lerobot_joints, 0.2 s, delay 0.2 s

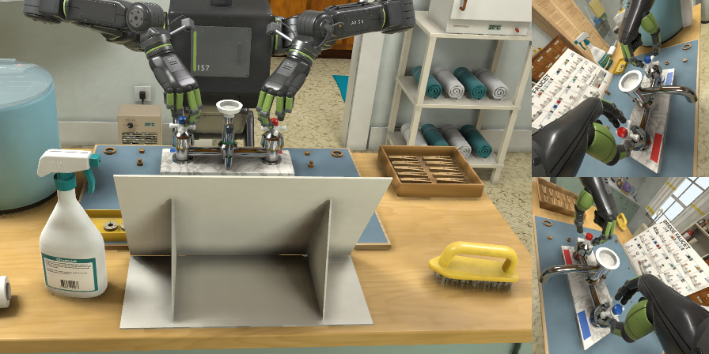R joints 122 42 -104 104 -79 58 -157, 489 -97 143, 0 0 -100, 77 64 0, 34, tips 15 22 124, 24 72 125, 6 71 125, -10 40 66, -22 39 60. L joints 124 44 -107 104 105 -55 16, 489 108 141, 0 0 -100, -73 69 -1, 34, tips 15 -23 124, 24 -71 125, 6 -71 125, -10 -40 67, -21 -39 60. Torso joints 281. Base. Camera 1774 -72 744, -86 11 -50, 9 99 7
{"right_j1.pos": 122.5, "right_j2.pos": 42.2, "right_j3.pos": -104.1, "right_j4.pos": 104.1, "right_j5.pos": -79.0, "right_j6.pos": 57.7, "right_j7.pos": -156.7, "right_grip.pos": 35, "right_thumb_x.pos": 14.8, "right_thumb_y.pos": 22.5, "right_thumb_z.pos": 124.0, "right_index_x.pos": 23.7, "right_index_y.pos": 71.7, "right_index_z.pos": 125.3, "right_middle_x.pos": 6.4, "right_middle_y.pos": 71.3, "right_middle_z.pos": 125.3, "right_ring_x.pos": -9.8, "right_ring_y.pos": 39.8, "right_ring_z.pos": 65.7, "right_little_x.pos": -21.6, "right_little_y.pos": 38.9, "right_little_z.pos": 59.6, "left_j1.pos": 124.2, "left_j2.pos": 43.8, "left_j3.pos": -107.5, "left_j4.pos": 103.6, "left_j5.pos": 105.3, "left_j6.pos": -55.1, "left_j7.pos": 16.0, "left_grip.pos": 35, "left_thumb_x.pos": 15.4, "left_thumb_y.pos": -22.5, "left_thumb_z.pos": 124.0, "left_index_x.pos": 23.9, "left_index_y.pos": -71.5, "left_index_z.pos": 125.5, "left_middle_x.pos": 6.1, "left_middle_y.pos": -71.2, "left_middle_z.pos": 124.9, "left_ring_x.pos": -10.0, "left_ring_y.pos": -39.7, "left_ring_z.pos": 66.5, "left_little_x.pos": -21.1, "left_little_y.pos": -39.2, "left_little_z.pos": 59.5, "t1.pos": 281.2, "forward.pos": 0.0, "left.pos": 0.0, "turn_left.pos": 0.0}

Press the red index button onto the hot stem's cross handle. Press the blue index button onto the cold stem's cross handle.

{"right_j1.pos": 124.7, "right_j2.pos": 41.2, "right_j3.pos": -103.7, "right_j4.pos": 103.2, "right_j5.pos": -78.9, "right_j6.pos": 60.2, "right_j7.pos": -152.7, "right_grip.pos": 73, "right_thumb_x.pos": 14.8, "right_thumb_y.pos": 4.5, "right_thumb_z.pos": 124.0, "right_index_x.pos": 23.7, "right_index_y.pos": 89.7, "right_index_z.pos": 125.3, "right_middle_x.pos": 6.4, "right_middle_y.pos": 89.3, "right_middle_z.pos": 125.3, "right_ring_x.pos": -9.8, "right_ring_y.pos": 39.7, "right_ring_z.pos": 65.8, "right_little_x.pos": -21.4, "right_little_y.pos": 38.9, "right_little_z.pos": 59.6, "left_j1.pos": 126.9, "left_j2.pos": 42.8, "left_j3.pos": -107.4, "left_j4.pos": 103.2, "left_j5.pos": 104.6, "left_j6.pos": -57.4, "left_j7.pos": 21.8, "left_grip.pos": 72, "left_thumb_x.pos": 15.4, "left_thumb_y.pos": -4.5, "left_thumb_z.pos": 124.0, "left_index_x.pos": 23.9, "left_index_y.pos": -89.5, "left_index_z.pos": 125.5, "left_middle_x.pos": 6.1, "left_middle_y.pos": -89.2, "left_middle_z.pos": 124.9, "left_ring_x.pos": -10.0, "left_ring_y.pos": -39.7, "left_ring_z.pos": 66.6, "left_little_x.pos": -21.6, "left_little_y.pos": -39.3, "left_little_z.pos": 59.0, "t1.pos": 281.2, "forward.pos": 0.0, "left.pos": 0.0, "turn_left.pos": 0.0}
